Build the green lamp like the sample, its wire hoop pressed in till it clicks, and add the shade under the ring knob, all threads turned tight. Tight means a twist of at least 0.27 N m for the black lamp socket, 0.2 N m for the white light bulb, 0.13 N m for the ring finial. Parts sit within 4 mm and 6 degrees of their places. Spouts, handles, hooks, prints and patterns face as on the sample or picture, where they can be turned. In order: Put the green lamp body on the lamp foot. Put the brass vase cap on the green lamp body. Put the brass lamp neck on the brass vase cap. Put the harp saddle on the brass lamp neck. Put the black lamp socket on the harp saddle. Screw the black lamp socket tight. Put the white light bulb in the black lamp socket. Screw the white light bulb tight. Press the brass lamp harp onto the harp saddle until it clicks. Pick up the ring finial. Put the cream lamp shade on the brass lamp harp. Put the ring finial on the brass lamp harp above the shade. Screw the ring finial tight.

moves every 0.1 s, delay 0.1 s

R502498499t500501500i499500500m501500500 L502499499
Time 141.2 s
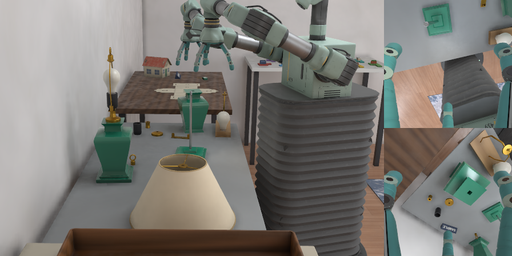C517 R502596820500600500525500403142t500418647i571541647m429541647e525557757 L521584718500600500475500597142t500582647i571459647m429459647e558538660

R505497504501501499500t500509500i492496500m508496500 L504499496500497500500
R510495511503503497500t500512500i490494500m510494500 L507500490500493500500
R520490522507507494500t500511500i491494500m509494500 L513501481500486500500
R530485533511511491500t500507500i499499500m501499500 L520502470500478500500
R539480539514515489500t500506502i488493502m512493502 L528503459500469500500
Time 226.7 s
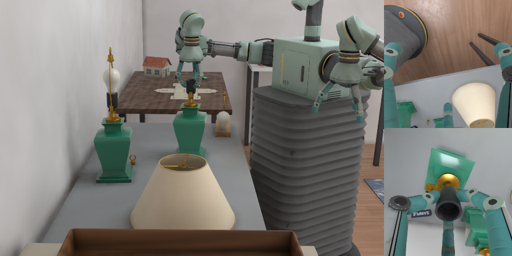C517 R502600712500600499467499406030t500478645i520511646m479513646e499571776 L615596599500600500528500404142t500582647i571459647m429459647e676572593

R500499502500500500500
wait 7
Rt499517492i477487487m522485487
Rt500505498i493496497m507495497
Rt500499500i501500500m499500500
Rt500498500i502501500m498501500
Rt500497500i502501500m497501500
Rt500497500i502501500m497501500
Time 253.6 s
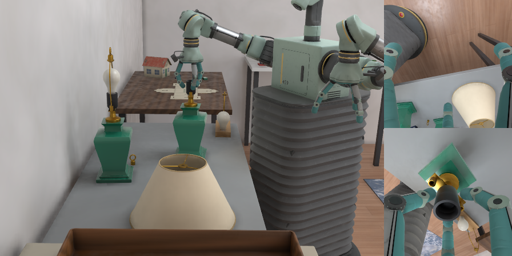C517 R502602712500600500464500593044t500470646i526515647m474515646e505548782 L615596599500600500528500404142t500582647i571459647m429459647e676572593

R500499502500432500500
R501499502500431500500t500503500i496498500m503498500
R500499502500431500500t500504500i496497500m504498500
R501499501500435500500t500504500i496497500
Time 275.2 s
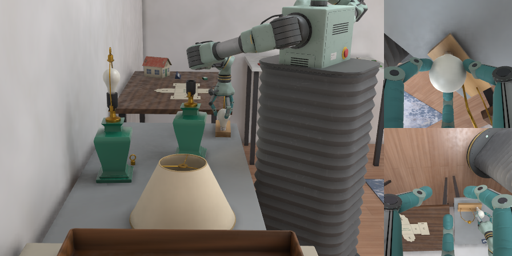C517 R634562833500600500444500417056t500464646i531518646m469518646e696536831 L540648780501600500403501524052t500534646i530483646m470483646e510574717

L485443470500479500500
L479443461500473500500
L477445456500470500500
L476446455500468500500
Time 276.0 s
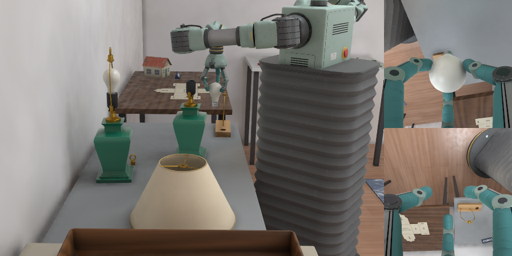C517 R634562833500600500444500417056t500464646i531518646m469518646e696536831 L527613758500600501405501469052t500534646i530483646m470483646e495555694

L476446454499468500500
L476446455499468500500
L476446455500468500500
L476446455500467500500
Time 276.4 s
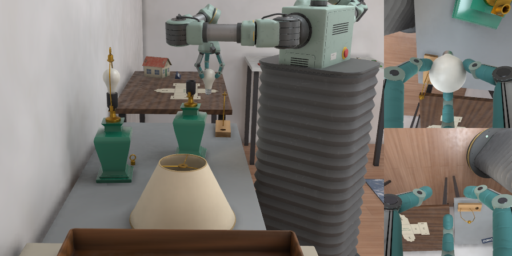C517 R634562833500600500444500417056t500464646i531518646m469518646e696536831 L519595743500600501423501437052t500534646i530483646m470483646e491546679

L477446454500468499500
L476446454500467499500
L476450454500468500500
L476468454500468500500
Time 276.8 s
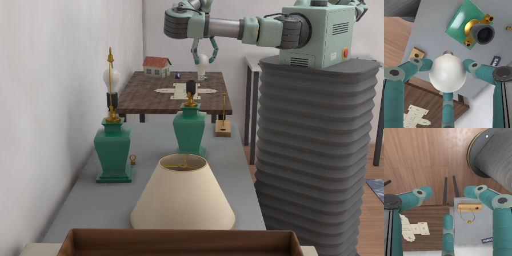C517 R634562833500600500444500417056t500464646i531518646m469518646e696536831 L511578728500600502451501413052t500534646i530483646m470483646e491537663

L478489456500470500500
L482505464500475500500
L487510474499482500500
L493508486499490500500
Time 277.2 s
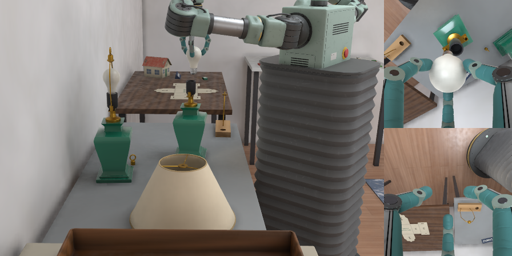C517 R634562833500600500444500417056t500464646i531518646m469518646e696536831 L504571714500600502484502401052t500534646i530483646m470483646e493534648

L497504494
hold
L501499499
hold
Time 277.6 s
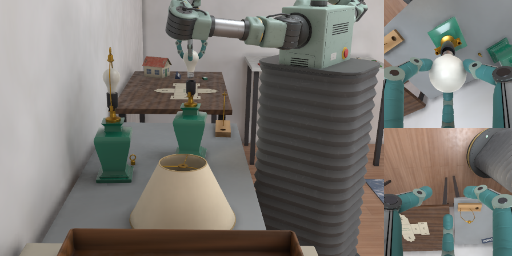C517 R634562833500600500444500417056t500464646i531518646m469518646e696536831 L501573711500600501493501400052t500534646i530483646m470483646e494536644

hold
L501500498
L501502499499500499500
L501504499499500498500
L501505499
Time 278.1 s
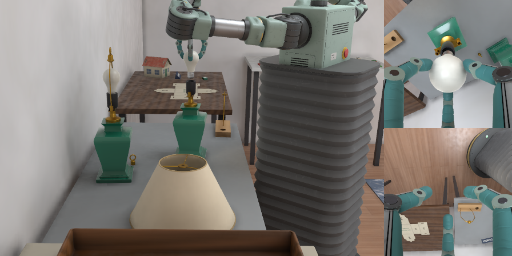C517 R634562833500600500444500417056t500464646i531518646m469518646e696536831 L502573711500600501493501400052t500534646i530483646m470483646e494536644

L501505499
L500505499
L500506499
L500506499m524515489
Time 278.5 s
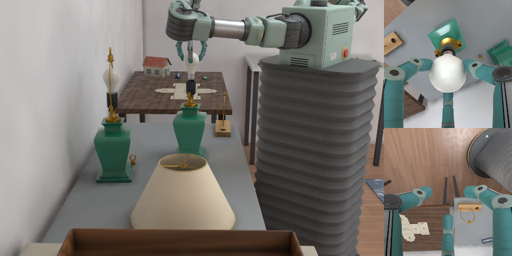C517 R634562833500600500444500417056t500464646i531518646m469518646e696536831 L502575711502600500493500400052t500534646i530483646m470483646e494537644

L501506499
L501506499
L501505499
L501504498
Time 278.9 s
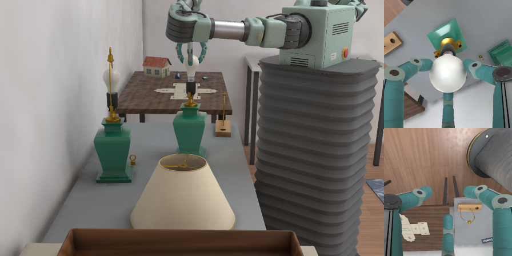C517 R634562833500600500444500417056t500464646i531518646m469518646e696536831 L502578711501600500493500400052t500534646i530483646m470483646e494539644

L501503498
L501502498
L501502499
hold
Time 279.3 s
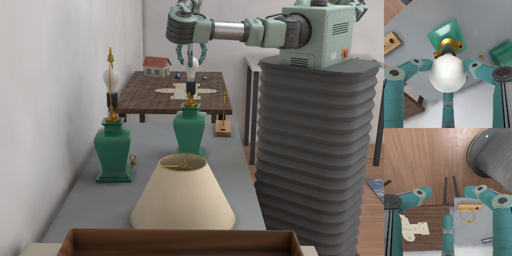C517 R634562833500600500444500417056t500464646i531518646m469518646e696536831 L502579711501600500493500400052t500534646i530482646m470483646e494540644

L500502498
hold
hold
L500499499500500500500i477515490
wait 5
L501499499500502500500
L501500499500506500500
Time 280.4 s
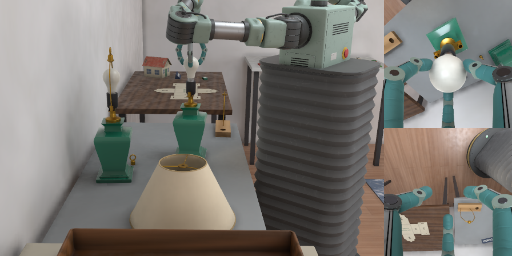C517 R634562833500600500444500417056t500464646i531518646m469518646e696536831 L502579711501600500493500400052t500534646i530483646m470483646e494540644

L501500499500514500500
L501500499500530500500
L501500499500544500500
L501500499500554500500
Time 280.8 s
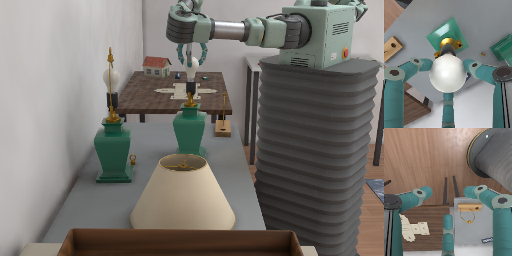C517 R634562833500600500444500417056t500464646i531518646m469518646e696536831 L502579711501600500480500402052t500534646i530483646m470484646e494539644

L501500499500557500500
L501500499500558500500
L501500499500558500500
L501500499500558500500
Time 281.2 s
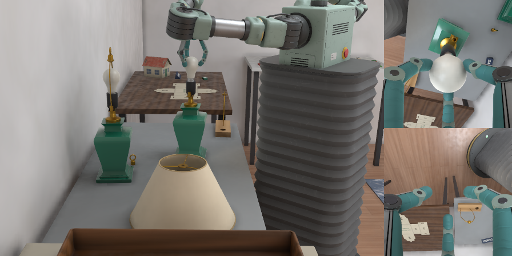C517 R634562833500600500444500417056t500464646i531518646m469518646e696536831 L502579711500600499427500432052t500534646i530483646m470484646e494536643

L501500499500558500500
L501499499500558500500
L501500499500558500500
L501500499500558500500
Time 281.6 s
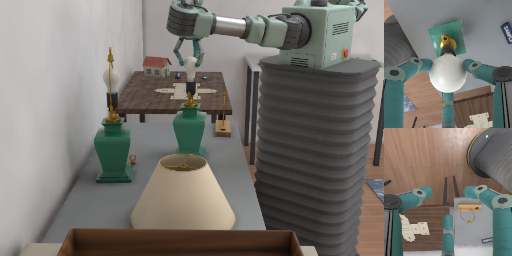C517 R634562833500600500444500417056t500464646i531518646m469518646e696536831 L502579711500600499400500491052t500534647i530483646m470484646e495533643

L501500499500558500500
L501500499500558500500
L501499499500558500500
L501500498500558500500
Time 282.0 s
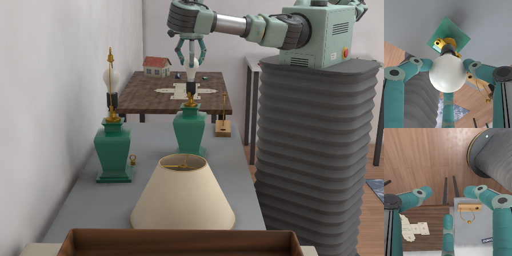C517 R634562833500600500444500417056t500464646i531518646m469518646e696536831 L502580711500600500416500554052t500534646i530483646m470484646e495531642

L501500498500558500500
L501500498500558500500
L501500498500558500500
L501499498500558500500
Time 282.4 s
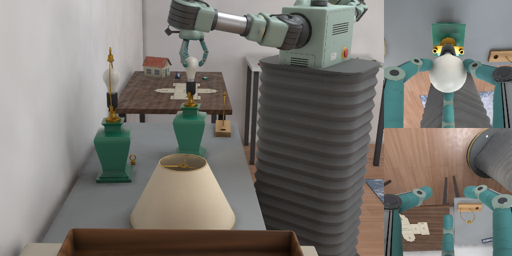C517 R634562833500600500444500417056t500464646i531518646m469518646e696536831 L502580711500600500467500594052t500534646i530483646m470484646e496529642

L501499498500558500500
L501500498500558500500
L501500498500558500500
L501500498500558500500
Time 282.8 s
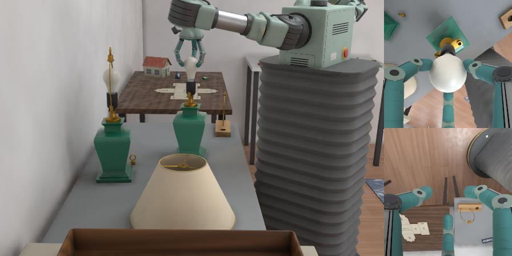C517 R634562833500600500444500417056t500464646i531518646m469518646e696536831 L502580711500600500532500595052t500534646i530483646m470484646e496527641

L501499498500558500500
L501499498500558500500
L501500498500558500500
L501500498500558500500
